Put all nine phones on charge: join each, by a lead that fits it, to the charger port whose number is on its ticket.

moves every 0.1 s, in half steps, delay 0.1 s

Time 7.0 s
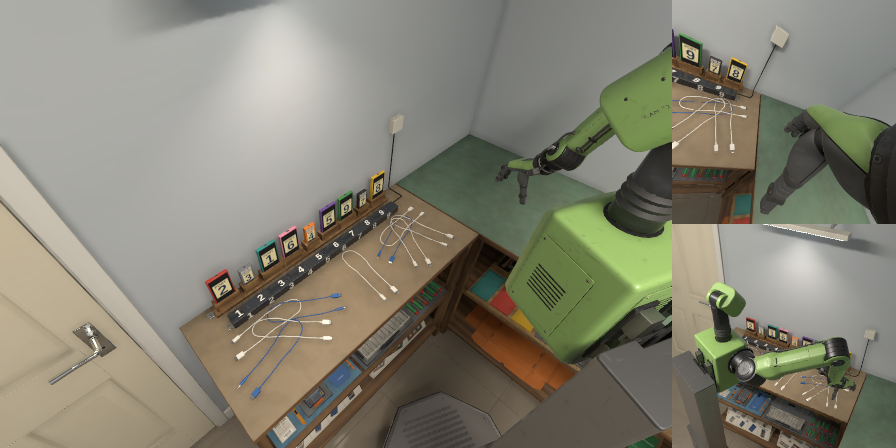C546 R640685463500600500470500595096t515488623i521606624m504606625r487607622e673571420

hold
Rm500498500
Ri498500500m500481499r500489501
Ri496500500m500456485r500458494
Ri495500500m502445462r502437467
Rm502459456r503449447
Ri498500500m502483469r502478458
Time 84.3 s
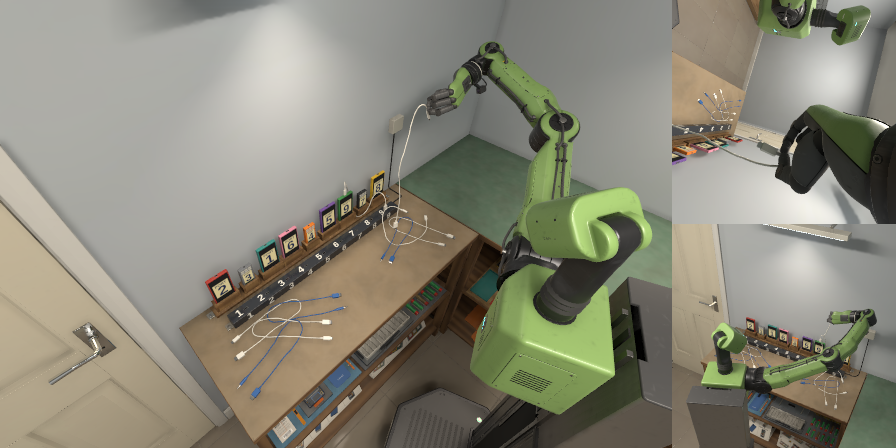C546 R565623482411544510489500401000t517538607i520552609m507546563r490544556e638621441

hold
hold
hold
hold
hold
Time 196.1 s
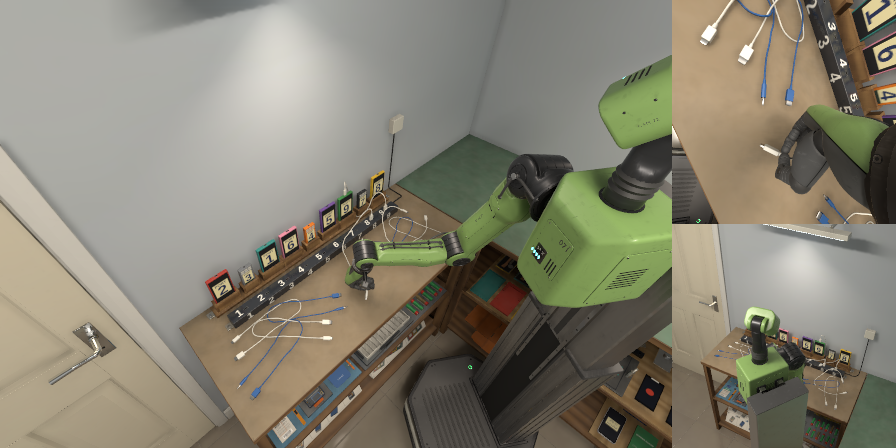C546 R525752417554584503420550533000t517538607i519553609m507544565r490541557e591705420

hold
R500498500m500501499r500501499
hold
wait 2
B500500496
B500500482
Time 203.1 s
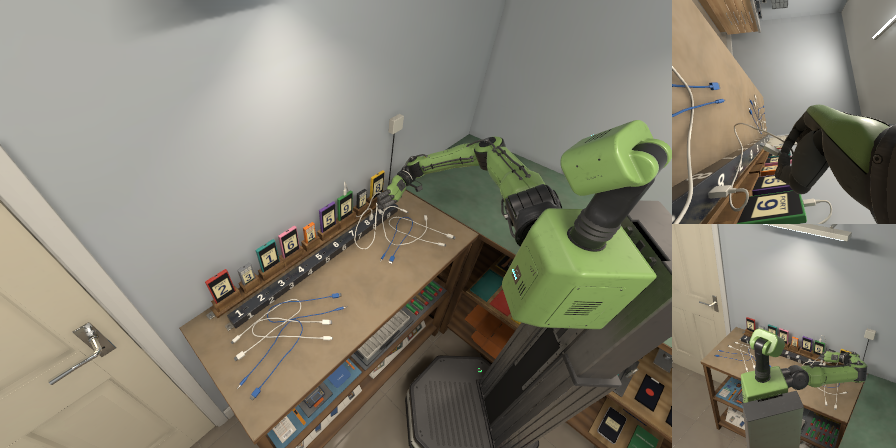C546 R537730492419557488489464407000t518538607i519552608m507545562r490543556e629673490

R497544500e499544502
R497534500e496540502
R499520502e497524500
hold
R501500498
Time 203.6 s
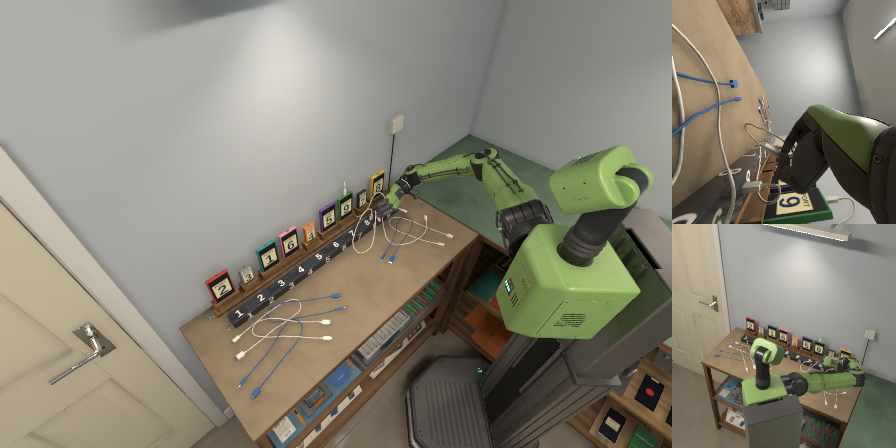C546 R537739492419557486490464407000t518538607i519552608m507545562r490543556e628682491

hold
hold
hold
R505482516502496504500
R511462534504490511500
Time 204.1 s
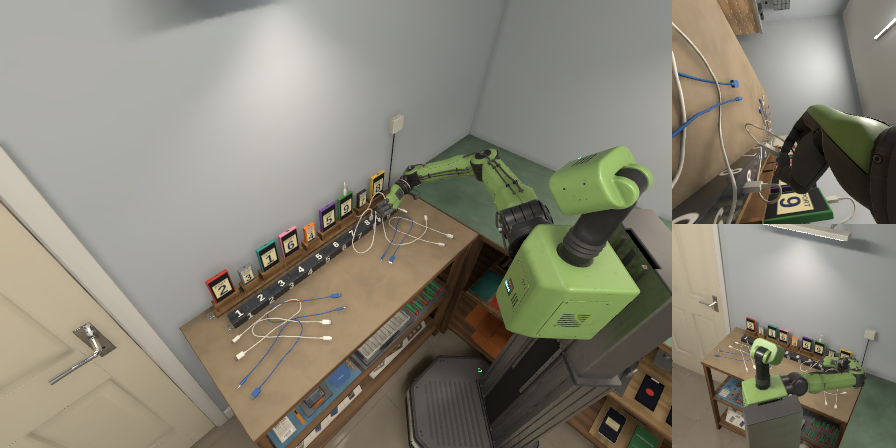C546 R537739492419557487490464407000t518538607i519552608m507545562r490543556e628681491

R515440555509488517500
R520428566513490523500
R519420573516492528500
R518420572518498532500
R514422574520504533500
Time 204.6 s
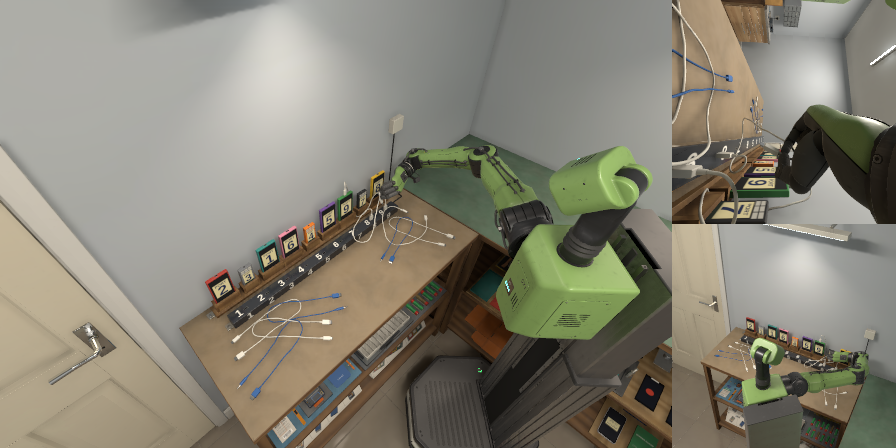C546 R541721508411543485504473404000t518538607i519552608m507545562r490543556e625678491

R512428575521510534500
R504446579524520534500
R497470579527528531500
R491498564521528522500
R488516544516524512500
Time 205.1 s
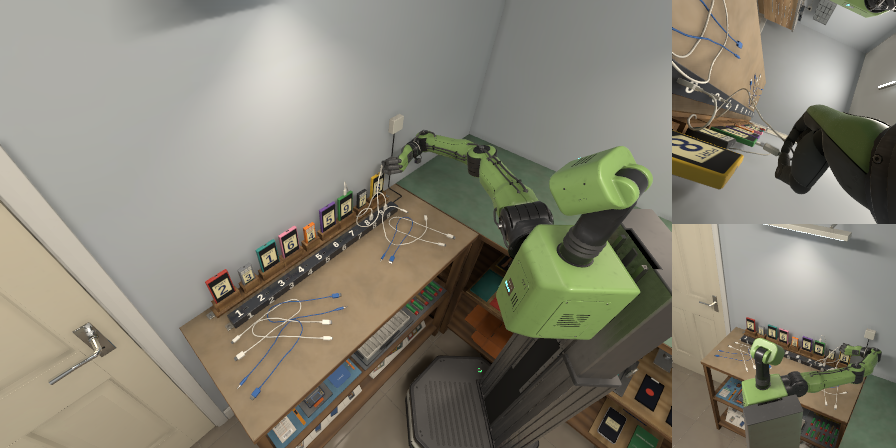C546 R542707527402520502497492400000t518538607i519552608m507545562r490543556e624678491

R490518523508514506500
R495508509503506502500
hold
R500500500
hold
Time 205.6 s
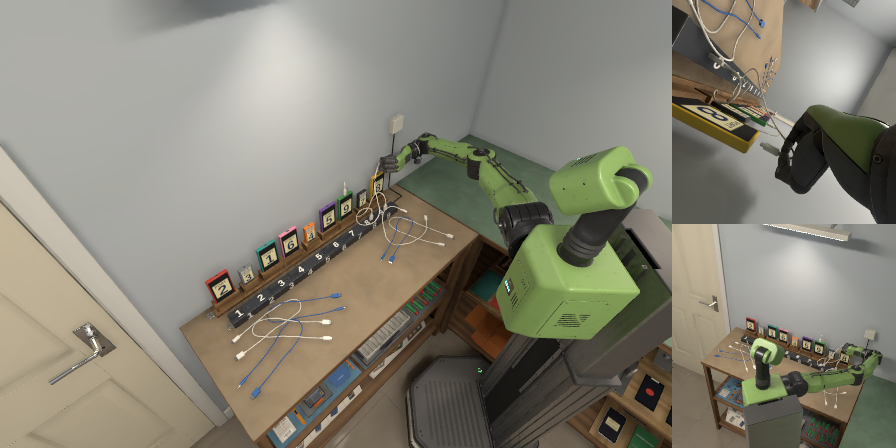C546 R541709533402513514485499401000t518538607i519552608m507545562r490543556e624681491

hold
R498506499500502500500
R498510499
R500512500
R500510500502502501500
R500508500
R501508498
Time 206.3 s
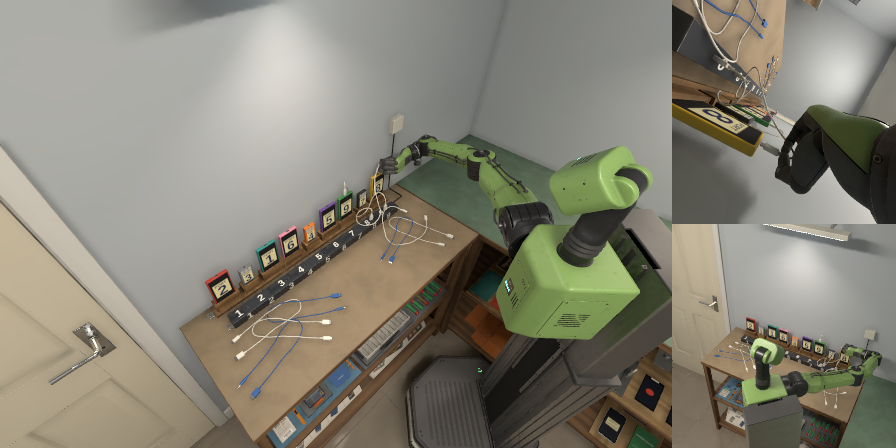C546 R541711533402513516484499401000t518538607i519552608m507545562r490543556e624682491

R501510498
R500514500498502499500
hold
hold
R499512502t505522484i505479483
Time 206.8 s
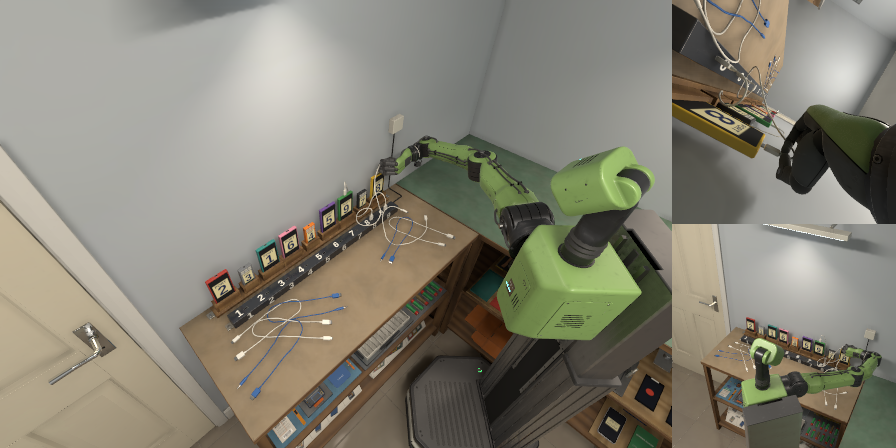C546 R541712533402512517483500401000t516538607i519552609m507545562r490543556e624682491

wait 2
R499514502
R498518503498502499500
R496522505498504499500
R496526505498504499500
R496530505498504499500
R496534505498504499500
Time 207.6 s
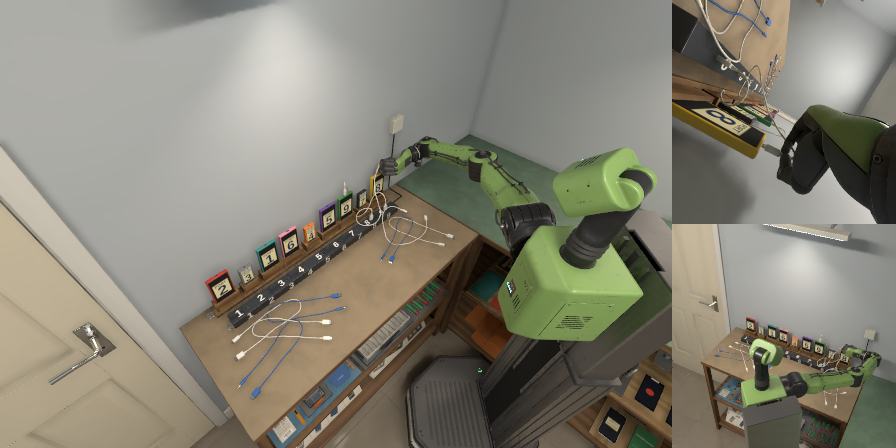C546 R541712533403512519481501402000t515538607i519553609m507545562r490543556e624683490

R494508508498500499500
hold
hold
hold
R503508500
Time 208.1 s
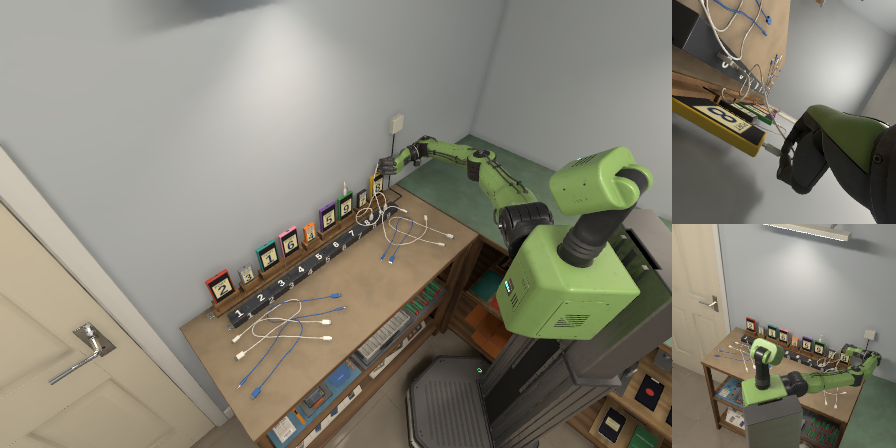C546 R540712534403513518482500402000t516538607i519553609m507545562r490543556e624682491

hold
R499506502
R499502502
R500498503500500500500
R500494503
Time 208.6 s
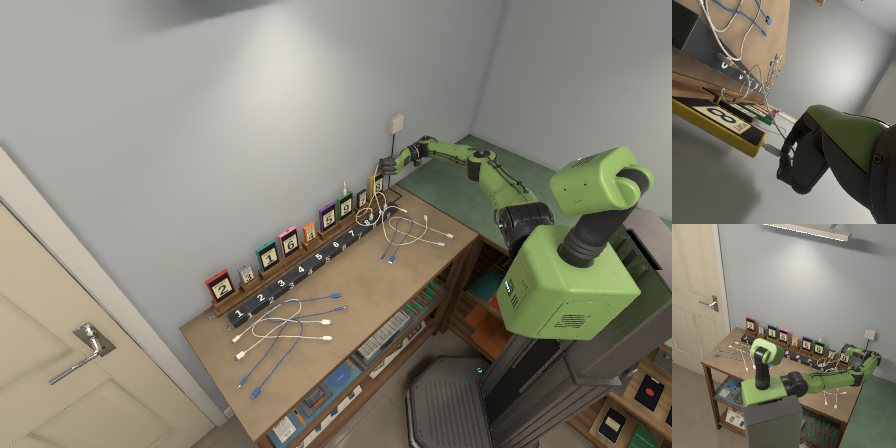C546 R540712534403513518482500402000t516538607i519552609m507545562r490543556e624682491

R499492502
hold
R500496497
hold
hold
R501500498500500500500
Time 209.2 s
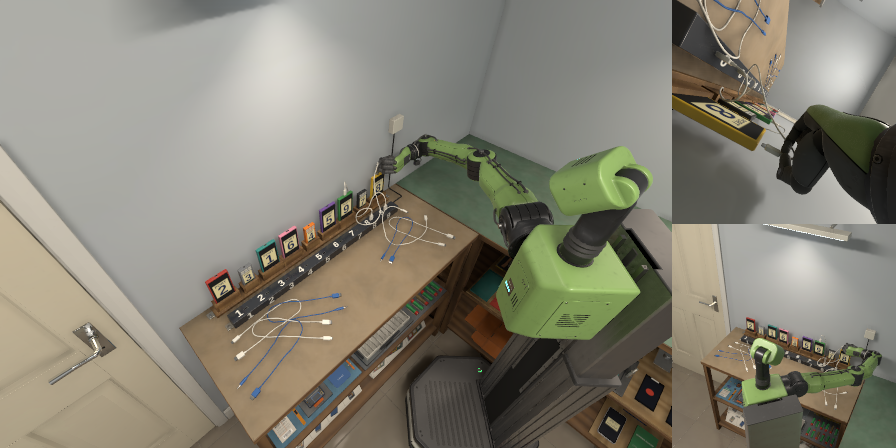C546 R540711534402513518482500402000t516538607i519552609m507545562r490543556e624682491

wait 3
R504498495499498502500
R508498493499496502500
R508500493499496502500
R506504495
R502506497
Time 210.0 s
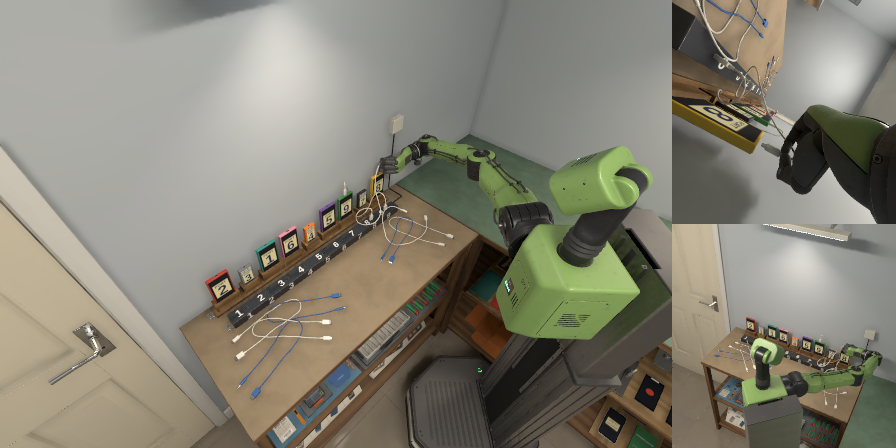C546 R541710533402512515484499401000t516538607i519552609m507545562r490543556e624682491

R500508497
R500510497
R500510497498502499500
R500510500
R500512500
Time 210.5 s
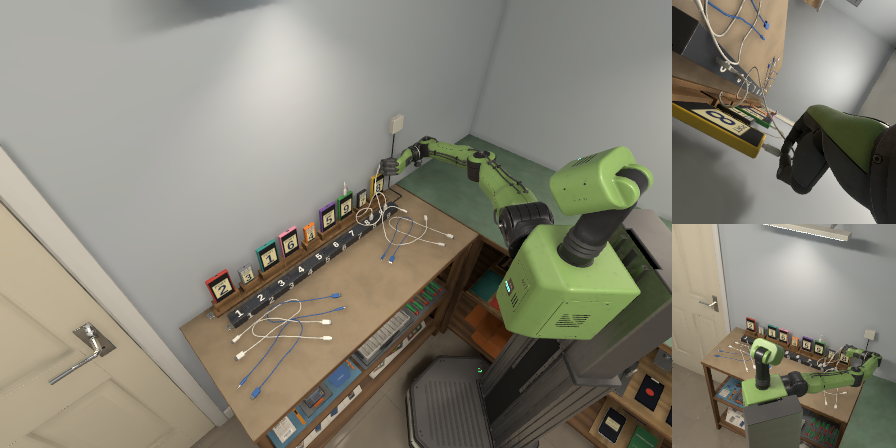C546 R542712533402512516484499401000t516538607i519552609m507545562r490543556e624683490

R500512500
R500512500
hold
hold
hold
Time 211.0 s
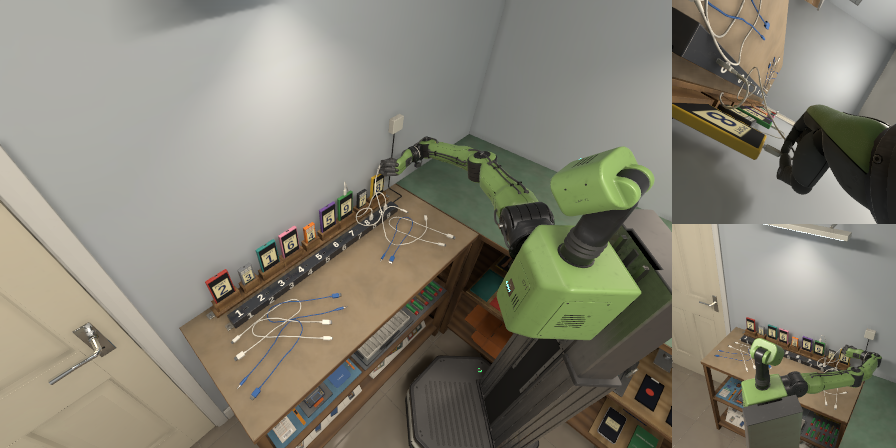C546 R542712533402512516484499401000t515538607i519552609m507545562r490543556e624683490

R499512502500502500500
R498516503
R498520503498504499500
R499522504
R499520504
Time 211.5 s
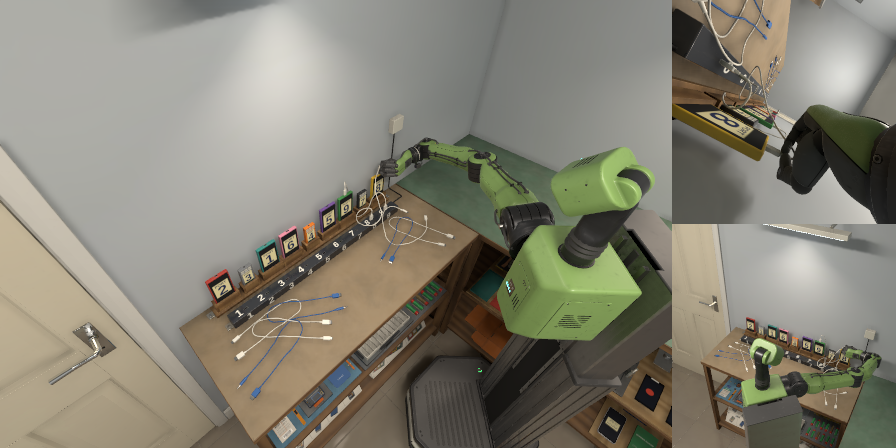C546 R541713533402512517482500402000t515538607i519552609m507545562r490543556e625684490

R500524503500504500500
R499528504
R499530504
R497506508498500499500
R497506508
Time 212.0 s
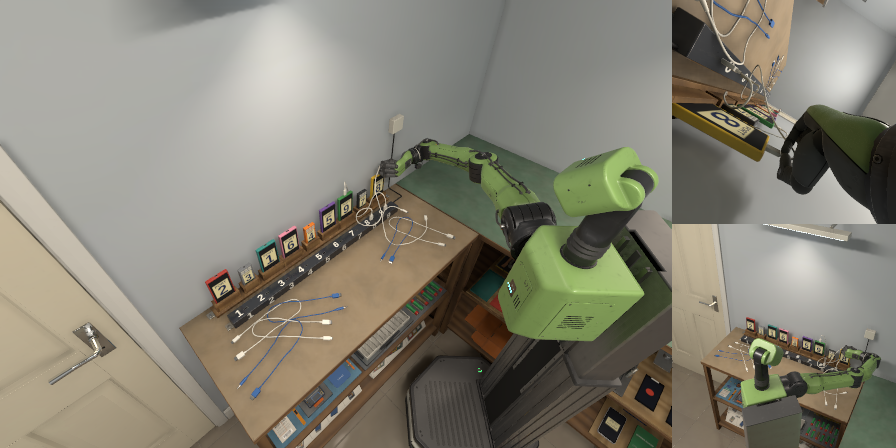C546 R542713533402511519481501402000t515538607i519553609m507545562r490543556e625684490

R497508508497500500500
R503508500
hold
hold
hold
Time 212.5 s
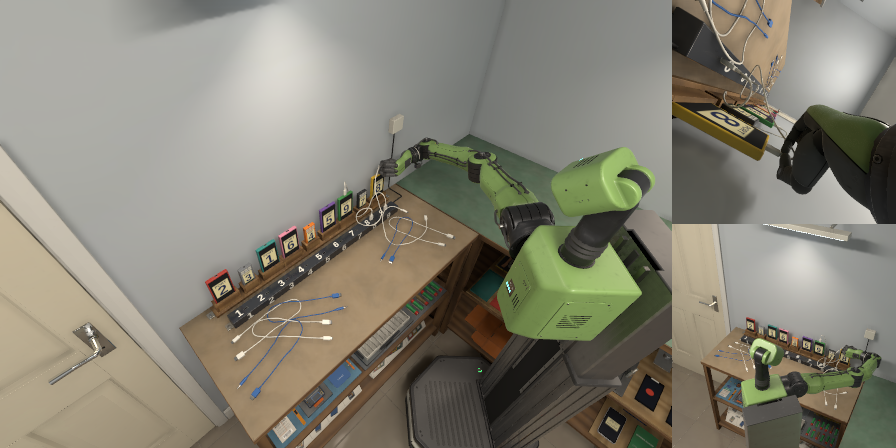C546 R541713533402512518482500402000t516538607i519552609m507545562r490543556e625683490

hold
hold
R502512501498502499500
R502514501
hold
hold
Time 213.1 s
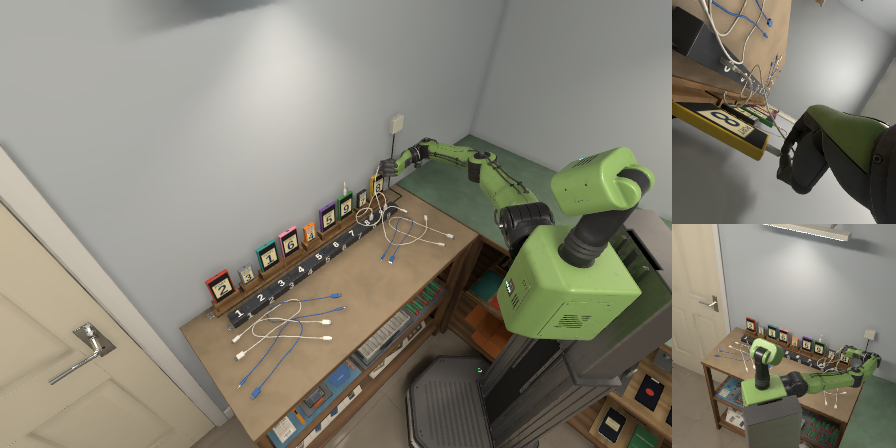C546 R541713533402512518482500402000t516538607i519552609m507545562r490543556e625683490

R499510504
R499506504
R499504504t504516489i503486488m500500502r500499502
Rt503503496i501500496m500499506r500499505
Rt502493500i499510498m500499508r500499507
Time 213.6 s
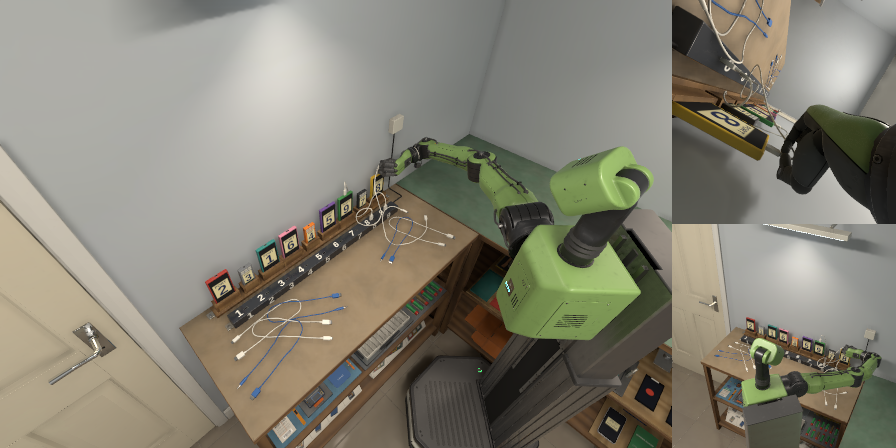C546 R541713534402513518482500402000t516538606i519553608m507545565r490542558e625683490

Rt502490502i498512500r500500507
Ri498511501m500500506r500499505
Rt500496500i498508501m500500502r500499504
Ri500502500m500500502r500499502
R501498498i500498500m500499502
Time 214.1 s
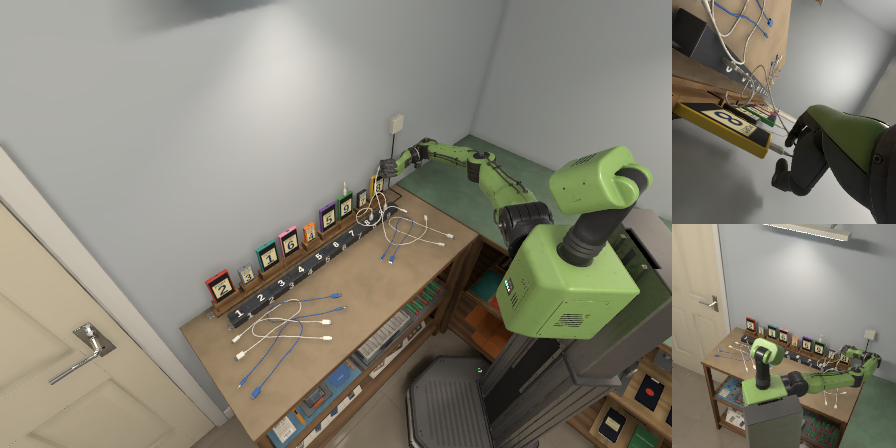C546 R541714534403513519481499402011t518529607i517567608m507544573r490541566e625684490

R508498499502498501500
R518498499500496500500
R533496500500494500500
R549490502497492500500
R564482506497490500500
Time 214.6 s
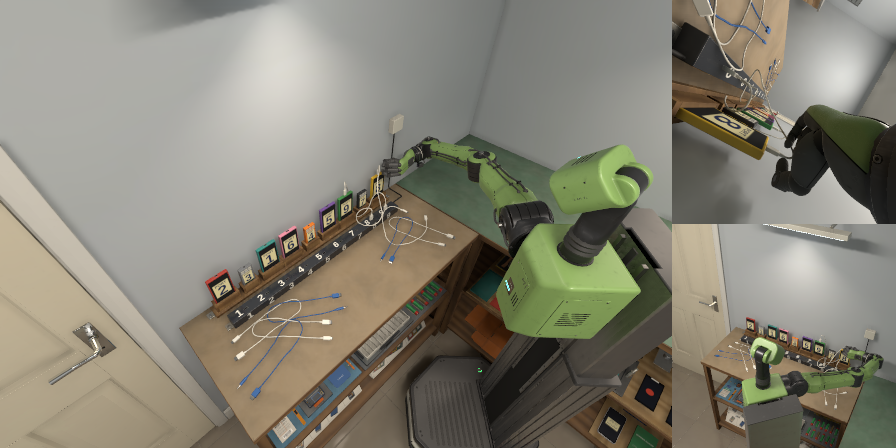C546 R546713534402512515484499401009t518529607i518564608m507543574r490540566e625683490

R573472511497488500500
R571458512499490502500
R563452511499492502500
R539466505
hold
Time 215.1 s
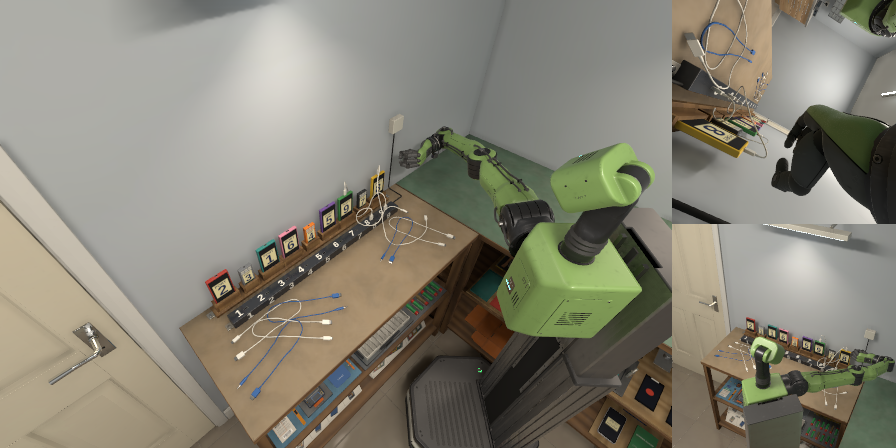C546 R563705537401512507492497400009t518529607i518564608m507543574r490540566e624680491

hold
hold
R500496500
R501486498e497492500
R501472498e500476500
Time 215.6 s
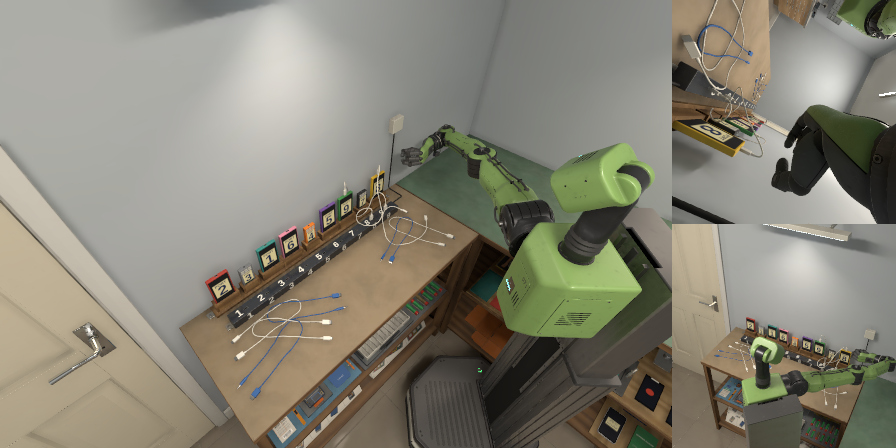C546 R563703537401512507493497400009t518529607i518564608m507543574r490540566e624679491

R500460497e500460500
R500450497500500500500e500452500
R500440497e499446502
R500438500e497446500
R500444500e499448502
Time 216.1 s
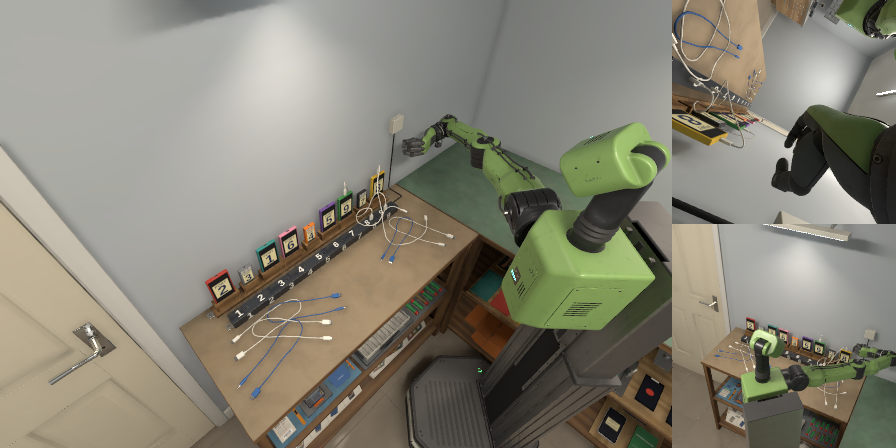C546 R563690537401512506493497400009t518529607i518564608m507543574r490540566e624666491

R500448497e500452500
R500452497e500454500
R500454497e500454500
R501454498e500454500
R501450498e500452500
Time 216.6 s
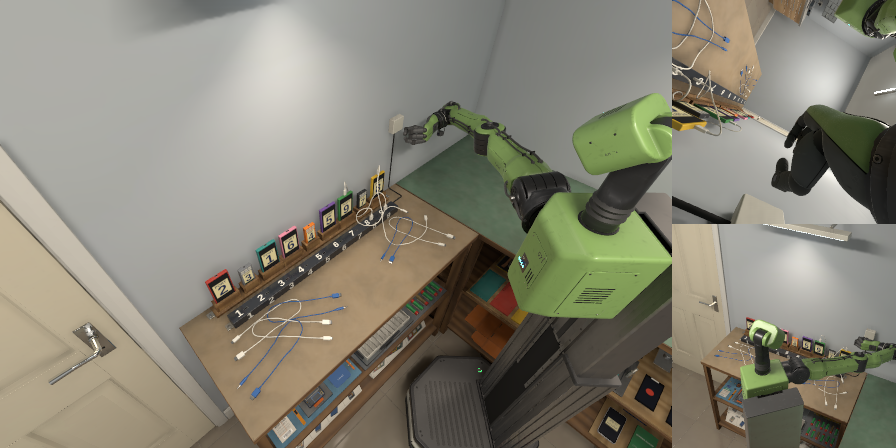C546 R563678537401512506493497400009t518529607i518564608m507543574r490540566e624656491

R500452497e500452500
R500458497e500456500
R500472497e503466500
R501486498
hold
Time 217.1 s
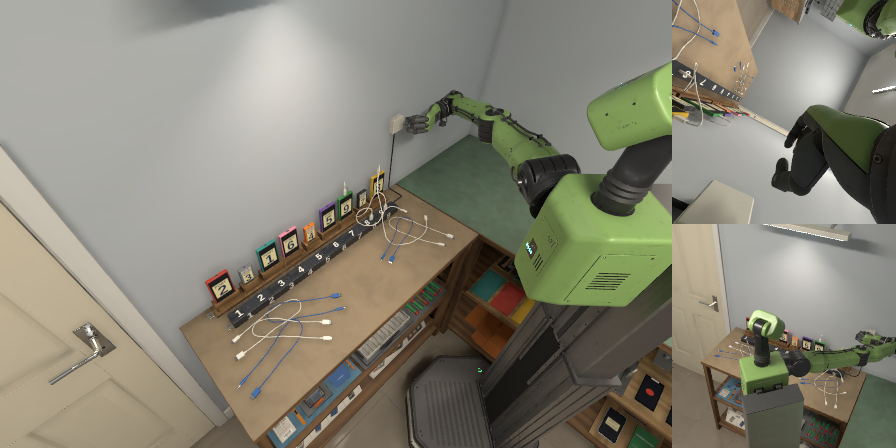C546 R563668537401512507493497400009t518529607i518564608m507543574r490540566e624645491

hold
hold
hold
R499506492495498491500t500502500i500497500
R498516486486496482500t500502499i500498499m500501499
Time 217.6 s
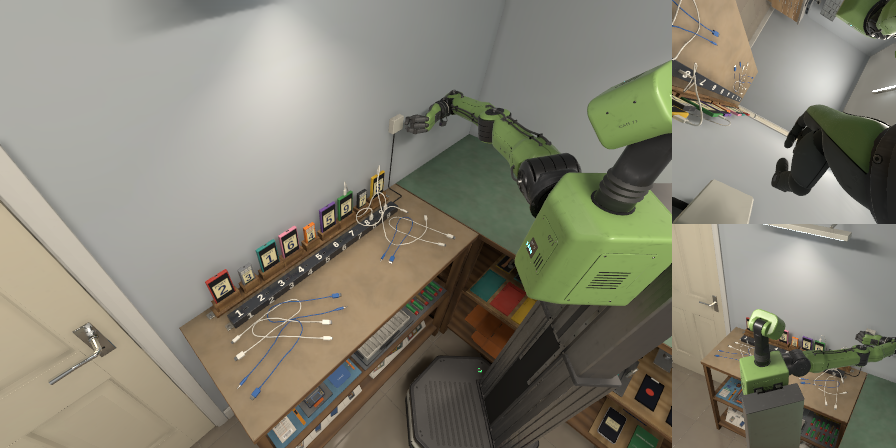C546 R563669536401514506493496400009t518530607i518564608m507543574r490540566e624644491

R500526480478496473500t500506497i501494497m500500498r500500498
R501532476471496465500t500501499i500498499m499500500r500499500
R502534471471496460500t501504499i501495499m500500499r500500498
R503536470469496458500t500498501i500500501m500500501r500500501
R505536468470498457500t500499501i500502501
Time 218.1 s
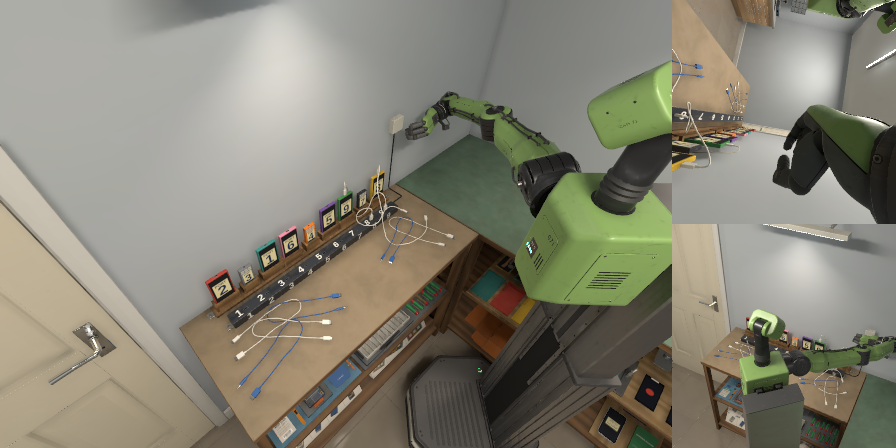C546 R564678530410543496492475404002t518534605i519559606m506543573r490540565e625642491

R505536468472498458500
R505536468472500458500
R505536468472502458500
R503538470473504456500
R505538468475506458500
